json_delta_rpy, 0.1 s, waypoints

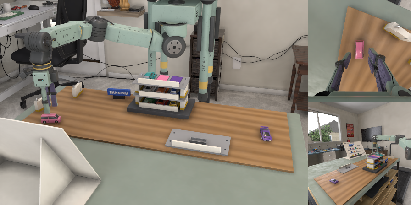R 758 -342 77, 0 0 -100, -95 -30 0, 48. Base. Camera 1725 356 646, -86 -26 -45, -28 96 -1

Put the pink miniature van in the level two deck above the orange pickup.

{"arm": {"position": {"x": 0.0, "y": 0.0, "z": -11.9}, "rotation": {"roll": -0.4, "pitch": 0.0, "yaw": 0.5}}, "base": {"forward": 0.0, "left": -0.4, "turn_left": 0.0}}
